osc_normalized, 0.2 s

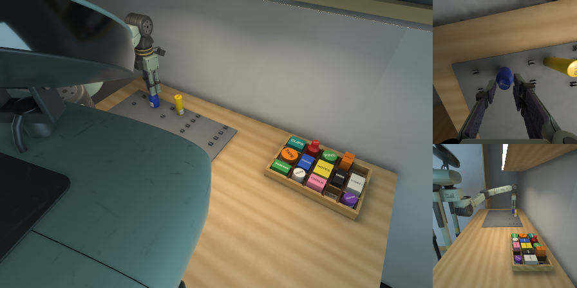R 765 301 97, -1 0 -100, -37 -93 0, 33. Base. Camera 27 -252 677, 66 24 -71, 35 -94 0

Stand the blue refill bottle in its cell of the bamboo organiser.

[0.006, 0.003, -0.040, 0.000, 0.000, 0.000, 0.44, 0.000, 0.000, 0.000]
